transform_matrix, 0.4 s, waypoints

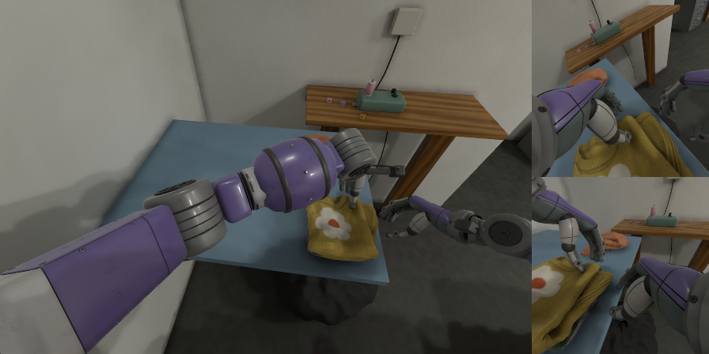R 496 -249 32, -3 57 -82, 100 5 0, 37, tips 15 21 124, 21 73 125, 4 73 125, -13 73 122. L 548 -159 64, -16 -18 -97, -98 15 13, 42, tips 15 -18 125, 21 -75 126, 4 -75 125, -12 -76 122. Base. Head 8 48. Camera 152 11 545, 66 9 -74, 14 -99 0
right matrix: -0.043 0.999 -0.033 0.496 0.820 0.054 0.570 -0.249 0.571 -0.003 -0.821 0.032; gripper: 0.037; thumb: 0.015 0.021 0.124; index: 0.021 0.073 0.125; middle: 0.004 0.073 0.125; ring: -0.013 0.073 0.122
left matrix: -0.120 -0.980 -0.159 0.548 -0.972 0.149 -0.183 -0.159 0.203 0.132 -0.970 0.064; gripper: 0.042; thumb: 0.015 -0.018 0.125; index: 0.021 -0.075 0.126; middle: 0.004 -0.075 0.125; ring: -0.012 -0.076 0.122
base: 0.000 0.000 0.000
head: 0.139 0.836

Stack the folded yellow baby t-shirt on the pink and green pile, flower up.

right matrix: -0.042 0.999 -0.034 0.496 0.820 0.054 0.570 -0.249 0.571 -0.004 -0.821 0.031; middle: 0.004 0.072 0.125; ring: -0.013 0.072 0.122
left matrix: -0.120 -0.980 -0.161 0.545 -0.972 0.149 -0.184 -0.159 0.204 0.134 -0.970 0.063; gripper: 0.025; thumb: 0.015 -0.026 0.125; index: 0.022 -0.065 0.126; middle: 0.004 -0.065 0.126; ring: -0.012 -0.067 0.122
